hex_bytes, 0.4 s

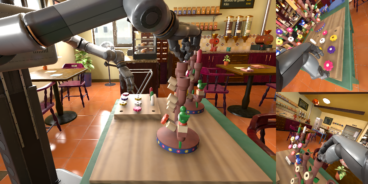R 141 45 493, 26 83 49, 81 -46 36, 0, tips 16 41 123, 24 52 124, 6 51 124, -13 41 61. L -79 279 918, 3 100 -1, -61 2 79, 59, tips 17 -9 123, 27 -84 125, 6 -85 124, -13 -40 67. Base. Camera 369, -1 31 95, 100 2 0

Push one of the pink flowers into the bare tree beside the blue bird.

800800800800800800FFF80080080080080080080080080080080080080480A85D7EE8198016B57FE7C98007FA81B800800821800800800800800800800
